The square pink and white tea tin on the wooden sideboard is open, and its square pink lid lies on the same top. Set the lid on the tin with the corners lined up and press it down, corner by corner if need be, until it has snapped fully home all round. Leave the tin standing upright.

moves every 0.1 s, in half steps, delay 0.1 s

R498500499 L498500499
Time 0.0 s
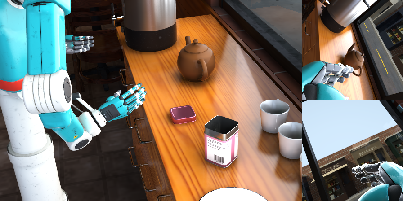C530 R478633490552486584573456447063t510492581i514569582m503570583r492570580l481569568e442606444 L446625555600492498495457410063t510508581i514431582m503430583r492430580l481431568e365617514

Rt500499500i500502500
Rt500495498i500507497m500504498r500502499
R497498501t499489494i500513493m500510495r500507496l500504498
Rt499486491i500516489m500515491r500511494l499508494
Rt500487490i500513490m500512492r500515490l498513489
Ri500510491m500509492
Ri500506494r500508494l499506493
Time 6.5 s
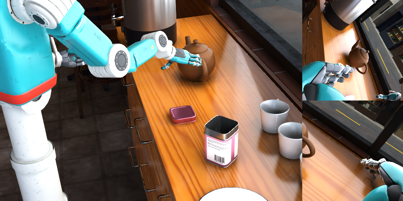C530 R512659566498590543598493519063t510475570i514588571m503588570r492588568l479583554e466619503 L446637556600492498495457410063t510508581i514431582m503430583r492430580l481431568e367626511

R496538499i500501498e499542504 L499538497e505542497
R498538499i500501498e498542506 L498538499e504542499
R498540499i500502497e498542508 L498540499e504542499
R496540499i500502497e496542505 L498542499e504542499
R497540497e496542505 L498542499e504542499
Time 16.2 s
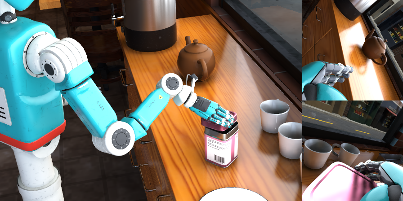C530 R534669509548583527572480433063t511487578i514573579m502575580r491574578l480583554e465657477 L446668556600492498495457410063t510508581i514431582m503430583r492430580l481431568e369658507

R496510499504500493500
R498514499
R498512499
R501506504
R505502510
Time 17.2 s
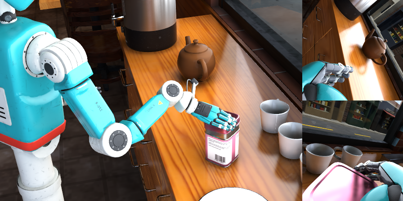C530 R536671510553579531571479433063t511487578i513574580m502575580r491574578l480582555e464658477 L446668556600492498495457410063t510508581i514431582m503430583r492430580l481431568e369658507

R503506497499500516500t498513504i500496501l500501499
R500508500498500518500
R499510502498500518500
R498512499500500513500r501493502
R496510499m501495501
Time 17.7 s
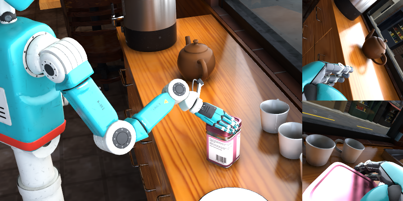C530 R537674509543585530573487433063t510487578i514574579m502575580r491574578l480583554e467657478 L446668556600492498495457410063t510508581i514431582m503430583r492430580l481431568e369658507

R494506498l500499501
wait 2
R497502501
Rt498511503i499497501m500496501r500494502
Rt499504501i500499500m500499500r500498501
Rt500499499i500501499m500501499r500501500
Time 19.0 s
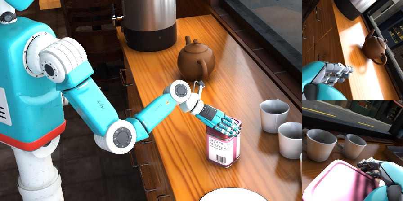C530 R537675509541586531573489433063t512481575i515580576m503581577r492579575l480582555e467657478 L446668556600492498495457410063t510508581i514431582m503430583r492430580l481431568e369658507

Rt500500499l501496504
hold
R498496499t500502501e506496494
R498492499t500503501e508496494
R499482497t500503502
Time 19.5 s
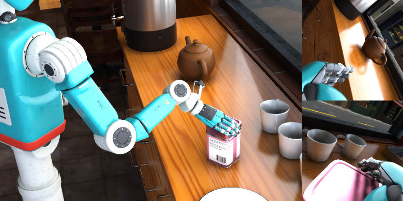C530 R537675509541586531573489433063t511479573i515580576m503581577r492580575l481578560e467657478 L446668556600492498495457410063t510508581i514431582m503430583r492430580l481431568e369658507

R498472499
R498462499m500501499r500503498
R496458499t499500500i500501499l500501499
R496470499t499499500
hold
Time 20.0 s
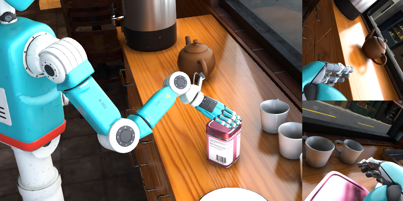C530 R537668509541586531573489433063t511482575i515580575m503581576r492582574l481578560e469656478 L446668556600492498495457410063t510508581i514431582m503430583r492430580l481431568e369658507

Rt499499500i499501500
Rt500499499
Rl500500501
Rt509505503i500502499m500501500
Rt530524504i502505496m500506499r499502499l499500500
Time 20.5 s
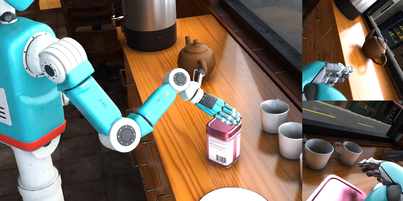C530 R537667509541586531573489433063t510480574i514582575m503582576r492583573l481579559e470655478 L446668556600492498495457410063t510508581i514431582m503430583r492430580l481431568e369658507

Rt542544496i503510492m500512497r499506497l498501499
Rt535561482i503508493m500516494r497511494l496501499
Rt507565472i502507494m500513493r497511493l494503497
Rt486550476i501504496
Rt484526487m500503497r499502497
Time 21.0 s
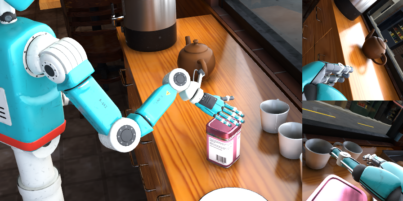C530 R537667509541586531573489433037t555549558i517592566m503600569r489594566l476580558e470655478 L446668556600492498495457410063t510508581i514431582m503430583r492430580l481431568e369658507

Rt489508498i498495505m500497503r500501498
Rt494495505i495477516m500477514r501486510l499498502
Rt492485508i494455520m500443509r502455512l503475512
Rt485476506i497445511m501434482r504435491l508451503
Rt478470499i499460503m502452468r504447471l511449482
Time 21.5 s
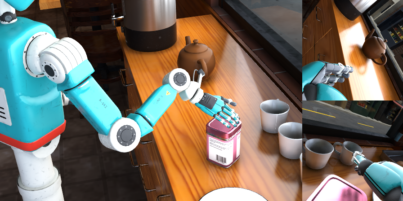C530 R537667509541586531573489433000t535557557i511565583m502562583r490567579l476568566e470656478 L446668556600492498495457410063t510508581i514431582m503430583r492430580l481431568e369658507

Ri500480498r503474466l506468471
Rt489486496i500493498l504490480
Rt495495498m500499496l502500493
R496498499498498499500t496497498r500500498l501500497
R496500499488494498500m500500499
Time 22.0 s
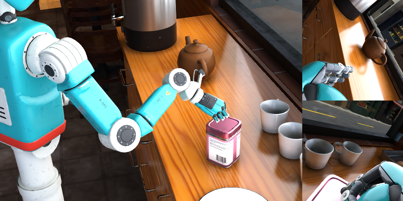C530 R537667509541586531573489433000t516530555i512532582m504529549r494527544l485525542e470655478 L446668556600492498495457410063t510508581i514431582m503430583r492430580l481431568e369658507

R496502501478488497500t498500498i500501500l500500498
R496504501472484496500t499500499
R497504501470482495500t499500499i500501500
R498506499470482495500
R496506501470484495500
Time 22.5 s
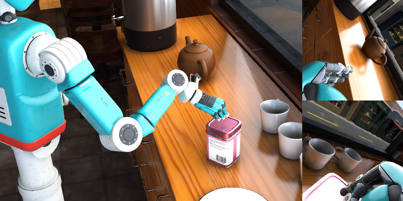C530 R536668509541590517580473446000t514529554i512530582m504529549r493527544l485525539e471655476 L446668556600492498495457410063t510508581i514431582m503430583r492430580l481431568e369658507

R496506501470484495500t500501499i500501500
R496506501470484495500
R496508501476486495500
R496510501482490497500
R498512499490494497500
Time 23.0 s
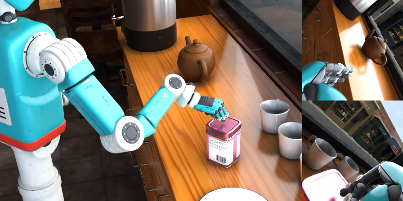C530 R536670509544590500585459466000t514528554i512529581m504529549r493527544l485525539e472654473 L446668556600492498495457410063t510508581i514431582m503430583r492430580l481431568e369658507

R498516499
R496518499
R498520499499500502500
R501520498i499502501
hold
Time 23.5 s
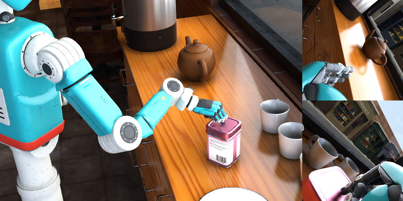C530 R536672509545589498585456469000t514529553i512532582m504529549r493527544l485525539e471654473 L446667556600492498495457410063t510508581i514431582m503430583r492430580l481431568e369658507

Ri499501500
hold
R506516495
R501500498499500502500
R494478498
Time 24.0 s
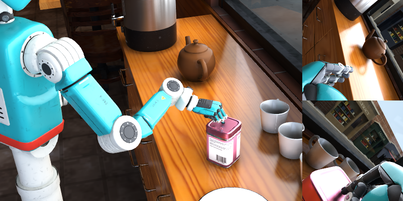C530 R535672509545589498585457469000t514529553i511533582m504529549r493527544l485525539e471654473 L446668556600492498495457410063t510508581i514431582m503430583r492430580l481431568e370658507

R490460499501500498500e507492492
R486452498501500498500i500501500
R475446492
R461440490
R448446484
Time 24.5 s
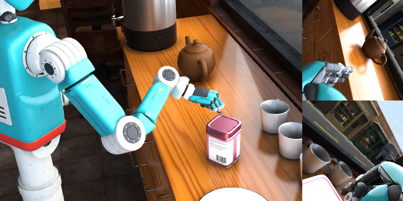C530 R532661508545589498585456470000t514529553i512531582m504529549r493527544l485525539e472652471 L446668556600492498495457410063t510508581i514431582m503430583r492430580l481431568e369658507

R443460482i500501500
R460478488
R483490495
hold
hold
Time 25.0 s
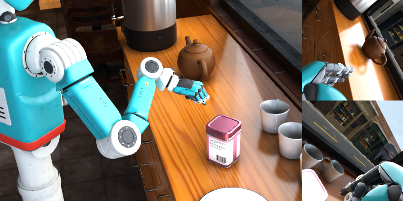C530 R523654505545589498585456470000t514529553i512530582m504529549r493527544l485525539e470653468 L446667556600492498495457410063t510508581i514431582m503430583r492430580l481431568e369658507

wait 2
Rt500500501
Rt500500509i499510503m499500507r500499502
Rt498490523i499523503m499507521r500498514l501499508
Rt497473528i501534501m498526531r499514531l500505524
Rt496465520i502531498m499535527r498537534l496526532
Rt498472508m499533514r498544522l495540522
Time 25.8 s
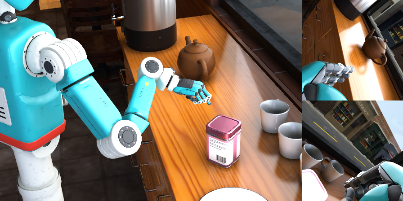C530 R523654506545589498585456470010t512522574i511549585m503534569r493525558l486523548e470653468 L446668556600492498495457410063t510508581i514431582m503430583r492430580l481431568e369658507

Rt499485500i502510498m500521503r500529507l498536507
Rt500494499r500513499l499520497
Rr500506499l500509496
Rl500505497
hold
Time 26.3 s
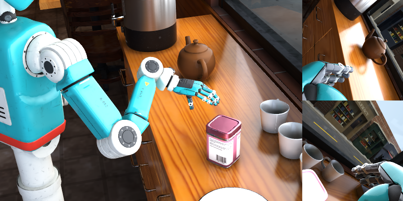C530 R523654506545589498585456470063t510493582i514569582m503569583r492568581l482565569e470653468 L446668556600492498495457410063t510508581i514431582m503430583r492430580l481431568e369658507

hold
hold
hold
hold
hold
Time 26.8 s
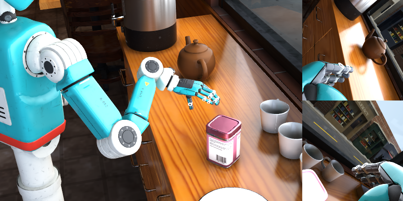C530 R523654506545589498585456470063t510492581i514570582m503569583r492570580l482566569e470653468 L446668556600492498495457410063t510508581i514431582m503430583r492430580l481431568e369658507

hold
hold
hold
hold
hold
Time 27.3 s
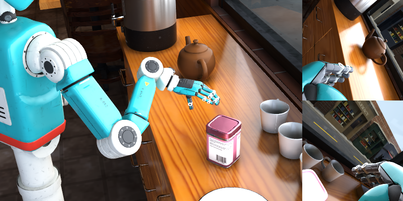C530 R523654506545589498585456470063t510492581i514570582m503569583r492570580l482566569e470653468 L446668556600492498495457410063t510508581i514431582m503430583r492430580l481431568e369658507

done
